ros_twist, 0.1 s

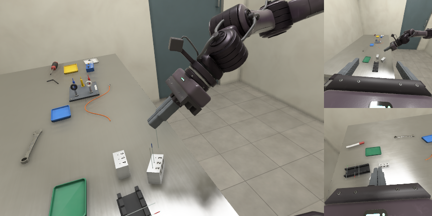R 598 169 144, 66 43 -62, 55 -83 1, 0. L 356 495 322, 71 -66 -24, -69 -71 -11, 110. Camera 430 529 397, 33 -81 -49, -94 -33 -9

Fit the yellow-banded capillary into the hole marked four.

right_twist: {linear: {x: 0.001, y: -0.007, z: 0.001}, angular: {x: 0.02, y: 0.07, z: 0.15}}
right_gripper: {position: 0.002}
left_twist: {linear: {x: 0.000, y: 0.000, z: 0.000}, angular: {x: 0.00, y: 0.00, z: 0.00}}
left_gripper: {position: 0.110}
